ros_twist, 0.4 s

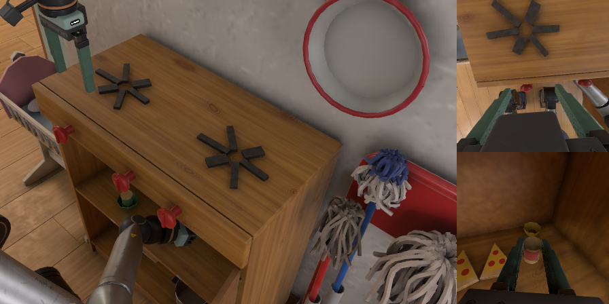R 550 -324 421, 83 -40 -39, -42 -91 1, 30. L 408 -47 794, 0 0 -100, 0 -100 0, 80. Camera 58 -686 1283, 57 42 -71, 64 -76 6

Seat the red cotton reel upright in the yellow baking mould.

right_twist: {linear: {x: 0.008, y: -0.007, z: -0.002}, angular: {x: 0.00, y: 0.00, z: -0.06}}
right_gripper: {position: 0.000}
left_twist: {linear: {x: 0.000, y: 0.000, z: 0.000}, angular: {x: 0.00, y: 0.00, z: 0.00}}
left_gripper: {position: 0.080}
